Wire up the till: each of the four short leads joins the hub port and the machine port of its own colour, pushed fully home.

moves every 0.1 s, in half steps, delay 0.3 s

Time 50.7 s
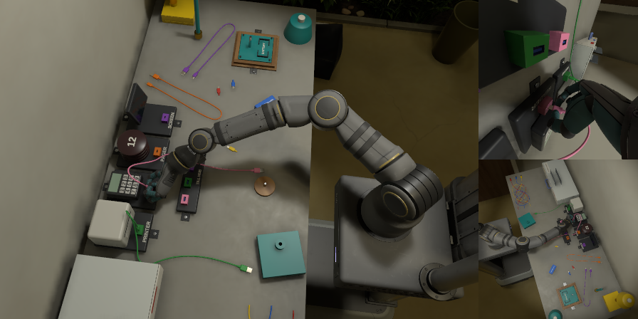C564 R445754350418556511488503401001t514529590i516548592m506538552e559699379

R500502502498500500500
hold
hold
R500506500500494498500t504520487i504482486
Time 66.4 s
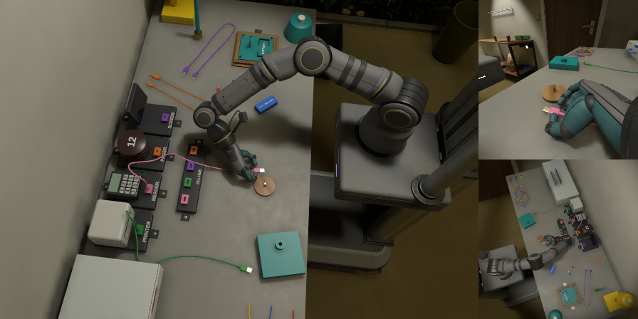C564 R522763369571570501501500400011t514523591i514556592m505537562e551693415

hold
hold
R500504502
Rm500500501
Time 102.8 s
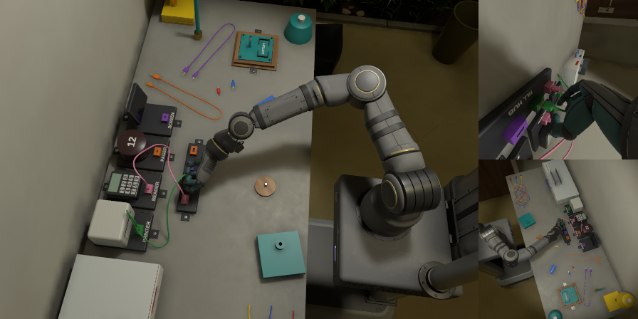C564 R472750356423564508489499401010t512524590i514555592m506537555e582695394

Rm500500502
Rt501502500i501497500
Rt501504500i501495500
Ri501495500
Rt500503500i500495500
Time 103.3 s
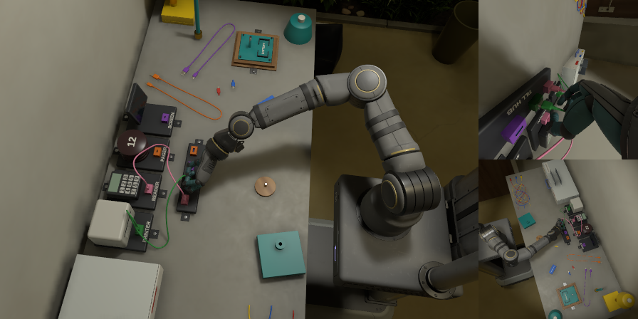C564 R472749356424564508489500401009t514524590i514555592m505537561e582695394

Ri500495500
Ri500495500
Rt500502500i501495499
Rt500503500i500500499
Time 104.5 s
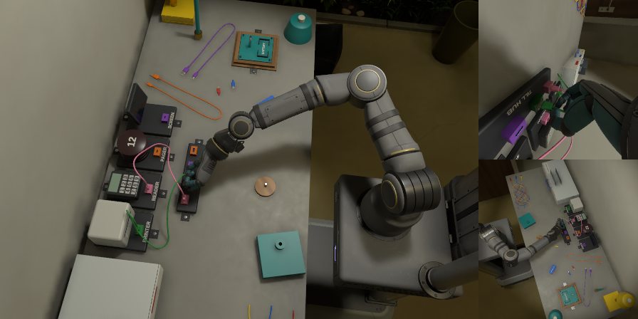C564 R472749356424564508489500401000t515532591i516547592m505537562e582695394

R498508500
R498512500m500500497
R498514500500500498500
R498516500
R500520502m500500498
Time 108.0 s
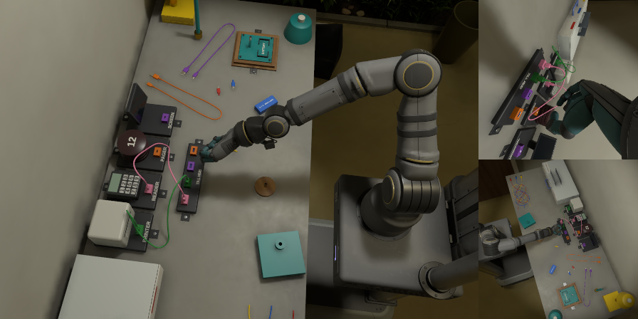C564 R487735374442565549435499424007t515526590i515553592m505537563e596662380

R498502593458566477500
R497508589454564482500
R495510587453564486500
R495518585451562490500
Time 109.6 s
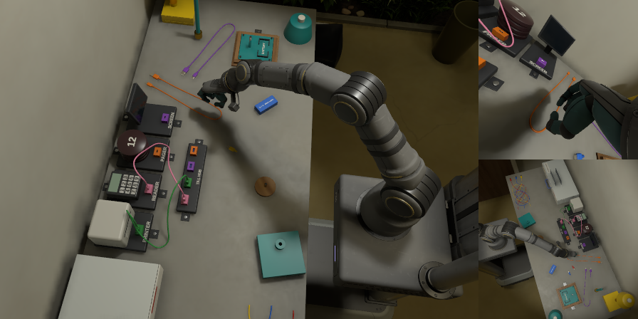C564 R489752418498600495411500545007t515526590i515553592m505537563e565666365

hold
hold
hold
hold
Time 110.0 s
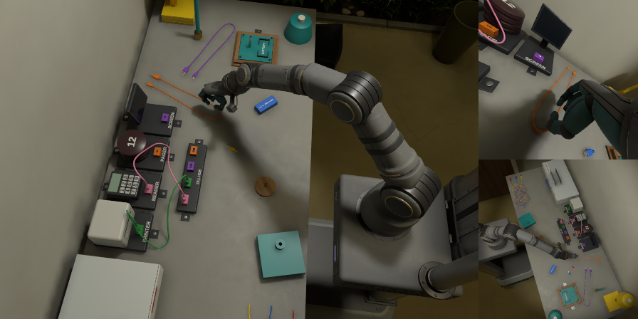C564 R488756418495600491414500551007t515526590i515553592m505537563e564668367

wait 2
R500512500500500502500
R500524500
R500536500
R500540500
R500538500
R502532498
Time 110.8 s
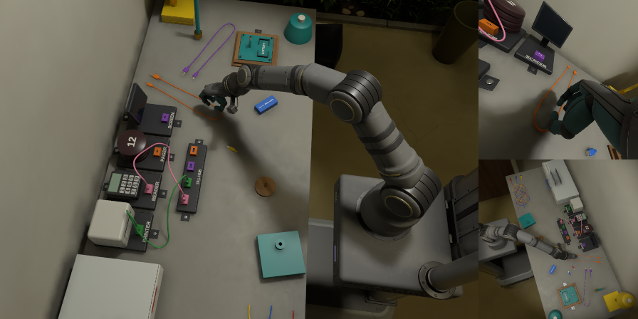C564 R489758418495599491414500551007t515526590i515553592m505537563e564669368

R510522495
R521512488
R533504483
R544500476
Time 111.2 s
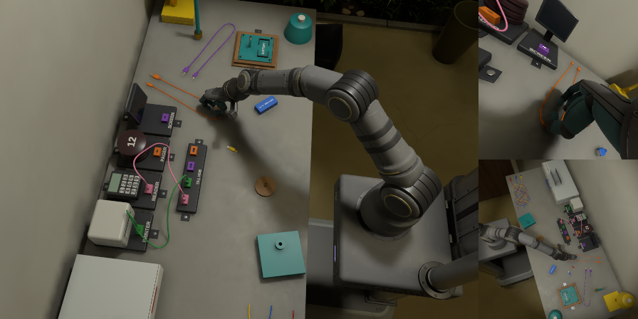C564 R489764418495599491414500551007t515526590i515553592m505537563e564672370

R556500471
R563500467
R569500464
R573500462
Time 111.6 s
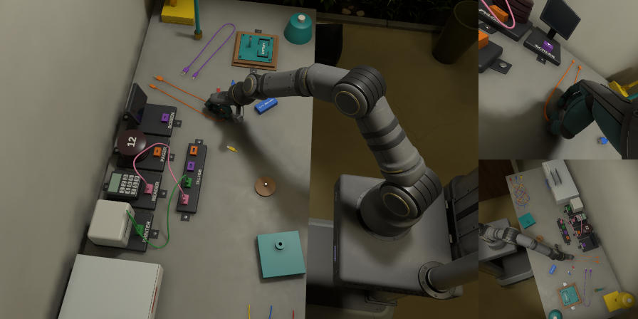C564 R494765416494599491414499551006t515526590i515553592m505537563e567670372

R577500459
R577498459
R577498459
R573500462
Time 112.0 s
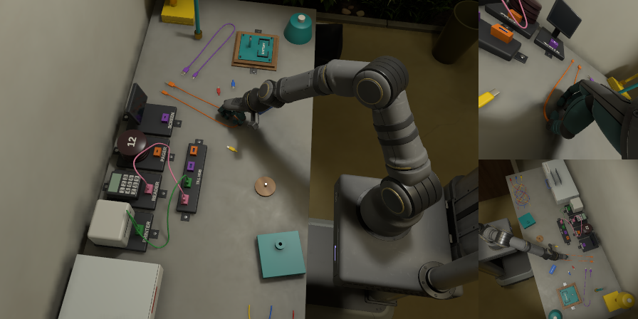C564 R503765411494599492414499551006t515526590i515553592m505537563e577664374

R569500464
R563500465
R554500469
R542496476
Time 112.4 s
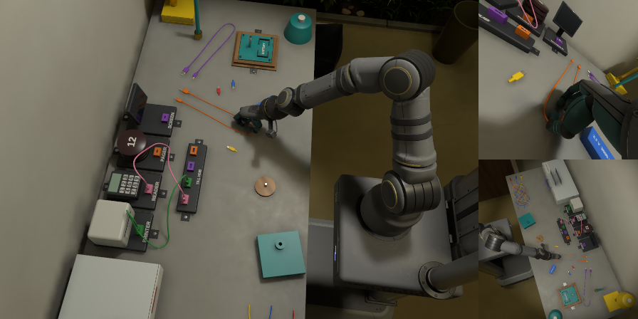C564 R516765404494599492414499551006t515526590i515553592m505537563e589661376

R525484488
R508468497
R494450504
R485440507
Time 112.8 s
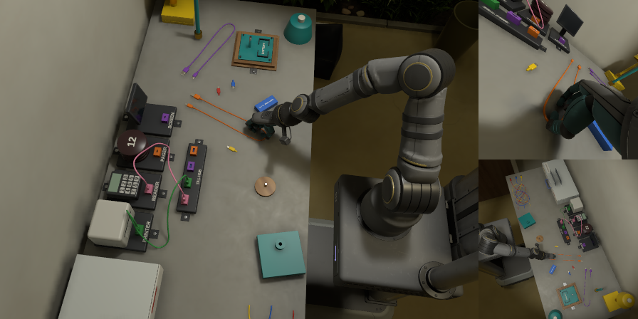C564 R524765400494599492414499551006t515526590i515553592m505537563e599659377

R485450507
hold
hold
hold
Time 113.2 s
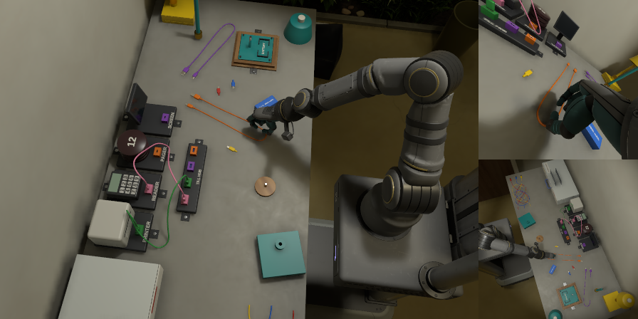C564 R524757400495599491414500551006t515526590i515553592m505537563e599655371

hold
hold
R498492500496510502500
R496484498492520505500
R492476495489530507500
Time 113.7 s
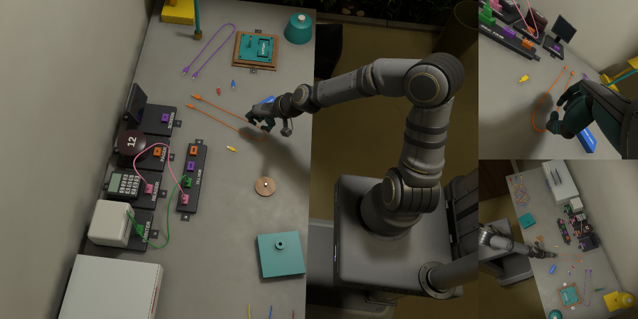C564 R523755400495599491414500551006t515526590i515553592m505537563e597652367

R485472489487536509500
R476470482487540511500
R468468475487544513500
R455466466485548515500
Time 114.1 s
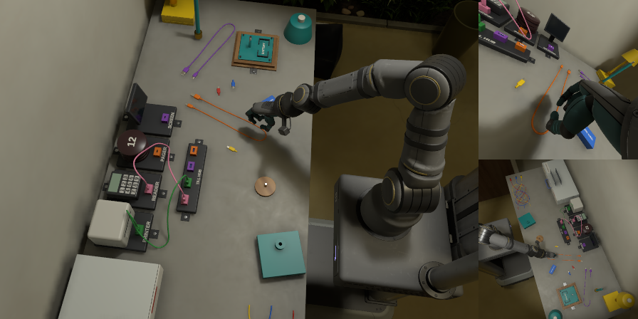C564 R522753400491599488419500559006t515526590i515553592m505537563e597651365

R448466460485548517500e469484444
R457474468489536513500
R474484480495522508500
R489494493
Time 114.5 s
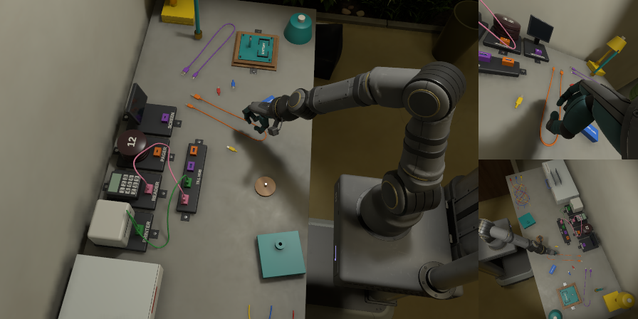C564 R517748396481597484436500576006t515526590i515553592m505537563e593648357

hold
hold
hold
B500499500
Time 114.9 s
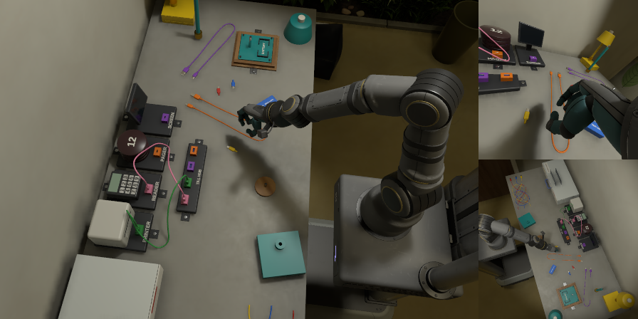C564 R513745392474595484446500584006t515526590i515553592m505537563e590647352

B500493500
B500481500
B500467500
B500455500
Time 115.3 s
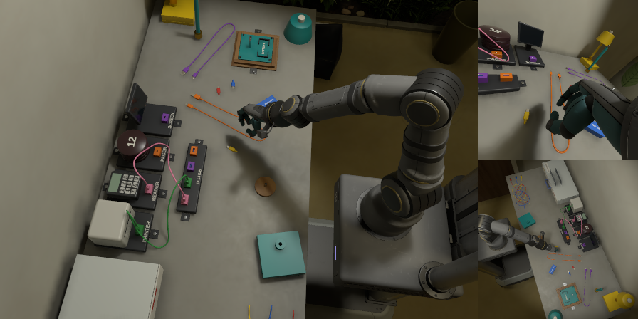C564 R513745392474595484446500584006t515526590i515553592m505537563e590647352

B500446500
B500439501
B500436501
B500436501
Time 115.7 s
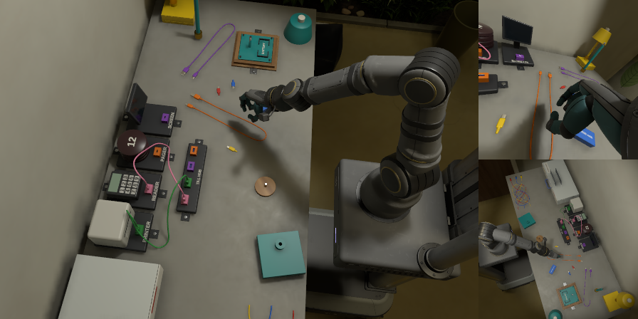C564 R514745404474595484446499584006t515526590i515553592m505537563e592647364

B500439500
B501446500
B501456500
B500467500
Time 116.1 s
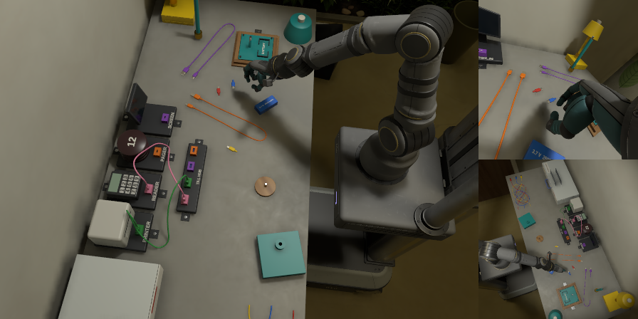C564 R517745434474595484446500584006t515526590i515553592m505537563e595647390

B500480500
hold
hold
hold
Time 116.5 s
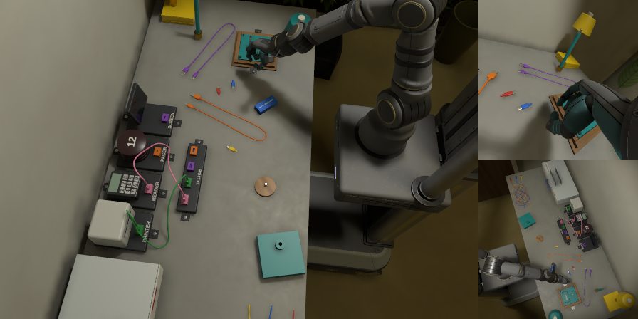C564 R519745451474595483446500584006t515526590i515553592m505537563e596647410

hold
hold
R479494486497514506500
R457486467495528510500
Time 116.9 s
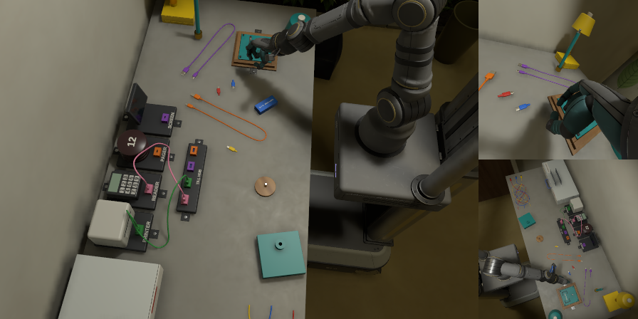C564 R519745451474595484446500584006t515526590i515553592m505537563e597647411

R431482443491544517500
R416480429490556523500
R403486418490564527500
R396492412492568529500
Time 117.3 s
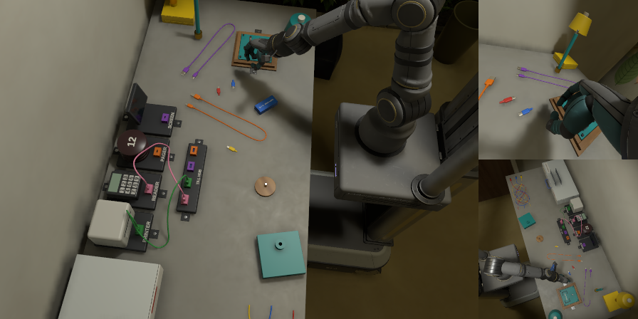C564 R515744449470594484453499588006t515526590i515553592m505537563e596647411

R394502408494568531500
R396512410498568530500
R405524416500568530500
R415536423504570530500
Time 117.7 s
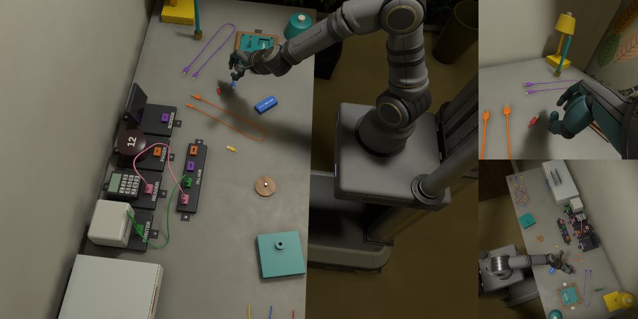C564 R500742437453588493484500599006t515526590i515553592m505537563e588649411

R430548435506566530500
R448558448508562527500
R465564463510550521500
R478562476507536515500
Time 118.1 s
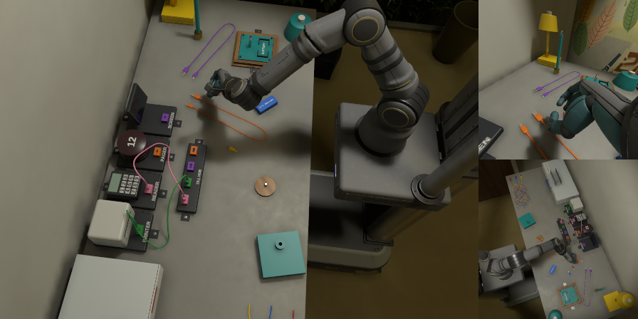C564 R484745425441580512521500598006t515526590i515553592m505537563e571659411

R489546487505522510500
hold
hold
hold
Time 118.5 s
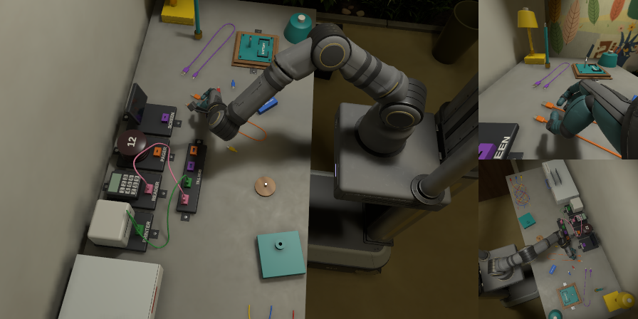C564 R478754419438572532546500589006t515526590i515553592m505537563e556674405

hold
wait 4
R487504507
R473510514
R463516519
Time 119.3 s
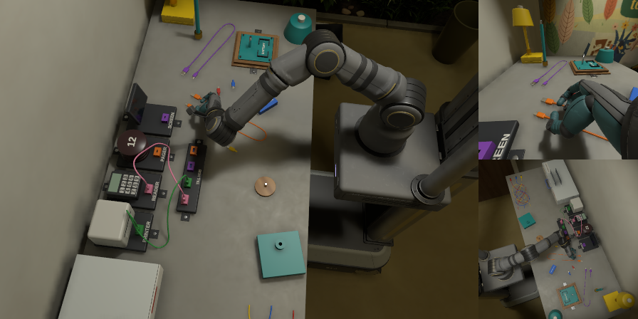C564 R478756419438571534548500588006t515526590i515553592m505537563e553678404

R462522521
R465526519
R471530516
R481530512502502500500
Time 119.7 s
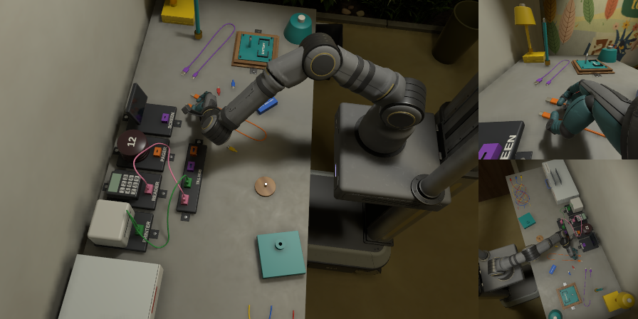C564 R475758421438571534548500588006t515526590i515553592m505537563e552680404

R491528507
R496522502
R500516502500500500500
hold
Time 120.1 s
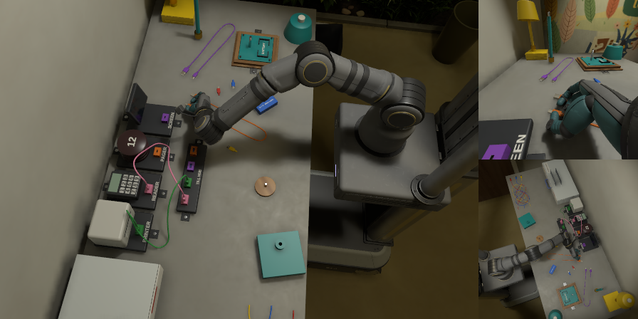C564 R470763423438571535549500587006t515526590i515553592m505537563e549687404

hold
R500506500
hold
hold
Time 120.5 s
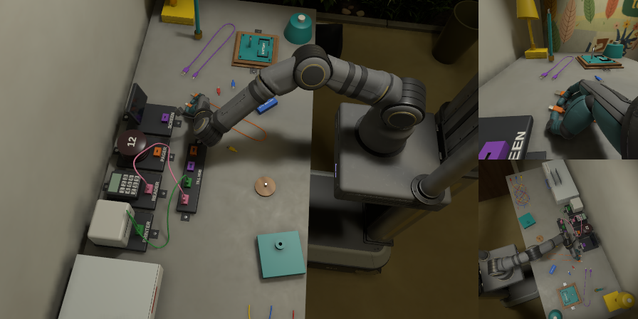C564 R470764423439571535549499587006t515526590i515553592m505536561e548689403

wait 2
Rm499500502
hold
Ri500499500
Rt500504500i501495500m500500501
hold
Ri500495500
Rt500499500i500499500
Rt500507496i501492495m500500499
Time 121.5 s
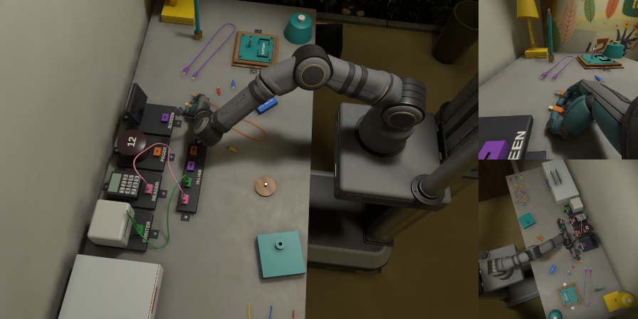C564 R470764423439571535549499587005t515527590i515552592m505536561e548689403

Rt501514492i503486491m500500498
Rt502518489i504482488m500500497
hold
Rm500500497
hold
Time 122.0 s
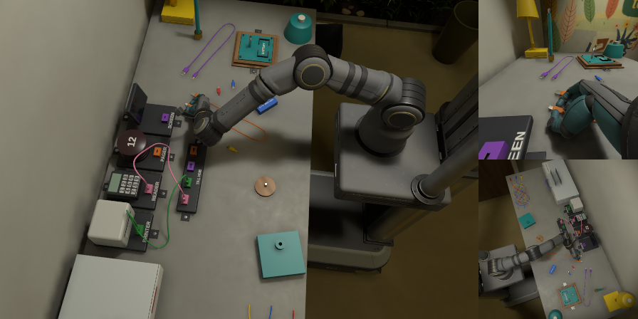C564 R470765424439571535549499587001t515529590i515549591m505536560e548689403

Rm500500497
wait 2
R500478498m500501498
R502450498498496500500
R504416496500482500500
R508394495500466500500t501514492i503486491m500501499
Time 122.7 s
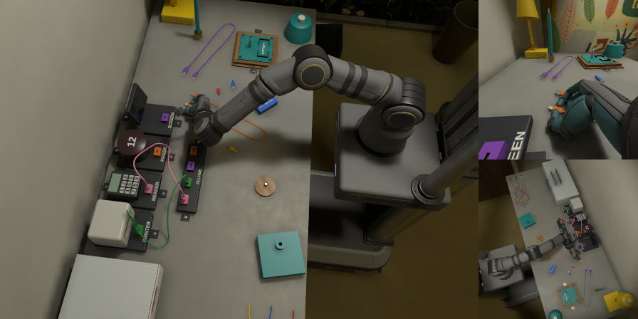C564 R470765424439571535549499587001t515529590i515549592m505536555e548689403

R509390491500446500500t500509495i502490494m500501498
R511396489500432500500
R515408487500424500500t501511494i503488493e597392532
R517416483500420500500t502513492i503486491m500500501
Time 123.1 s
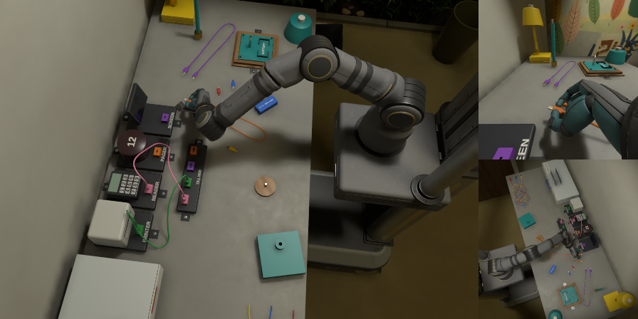C564 R470755423436571530543500591001t515529590i515549592m505538553e552680405

R516426479500420500500t502515491i504485490
R516432475498420500500
R516440473498420500500
R516448471500418500500t502517490i504483489
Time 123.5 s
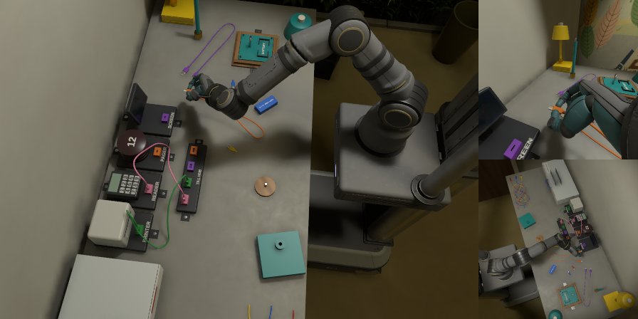C564 R471740420429570505506500600002t515529590i515549592m505538552e566663409

R515454469500418498500t502518489i504483488
R513462467500418498500
R513468465498418498500
R511474465500418496500
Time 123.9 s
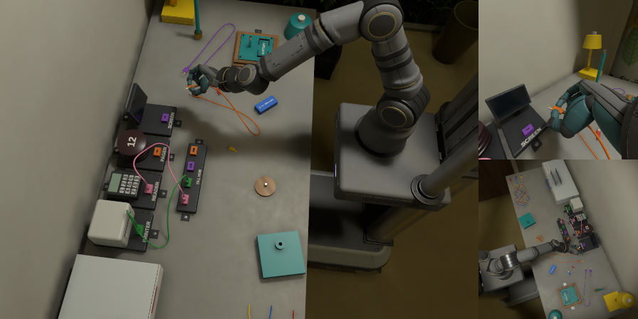C564 R473730415433570475464500593002t515529590i515549592m505538553e579653410

R507474465505422494500
R503476464513424489500
R499480462521426484500
R499486462529428482500t502516490i504484489
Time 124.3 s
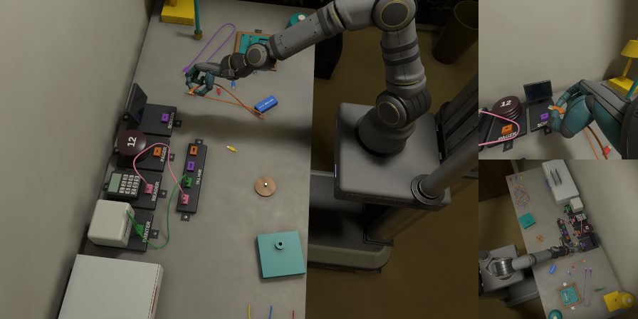C564 R476725408451571449428500569002t515529590i515548592m505538553e586653417

R497492460535430481500t501512493i503488492m500500499
R497494460539432483500t500508496i502491495
R497500458541432487500
R495502458543432488500
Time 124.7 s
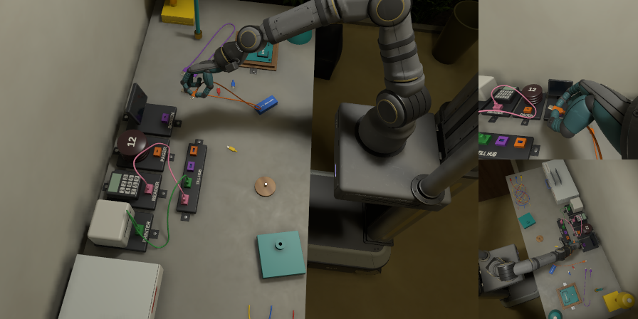C564 R477722402479578442407502536002t515529590i515548592m505538553e584655421

R493506458544432492500
R493508458544434496500
R491512459544434500500
R489516459545434504500
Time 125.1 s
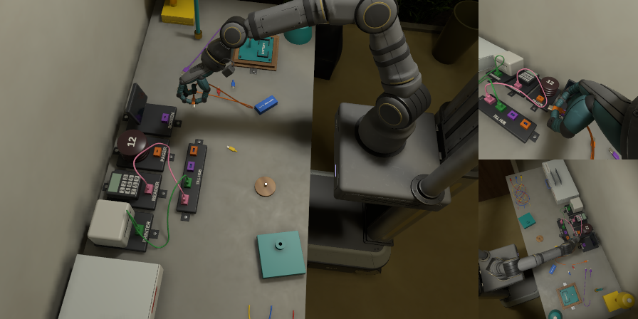C564 R478722396505590457400505501002t515529590i516548592m505538552e577658418

R487520459545432506500
R485522459543432511500
R483524461543432514500
R483528463542434519500
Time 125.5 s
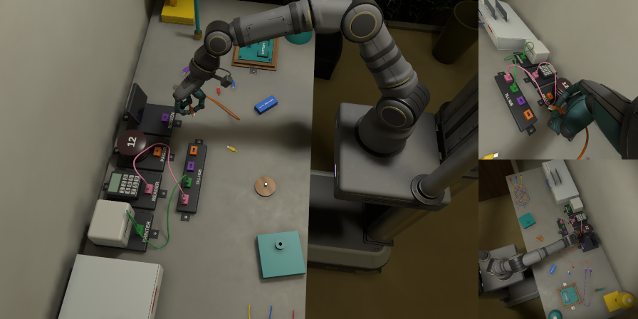C564 R477723391516597480405510471002t515529590i516548592m505538552e570662415

R479530468540434523500
R477534470538434525500
R472536472535434529500
R470538474533434531500
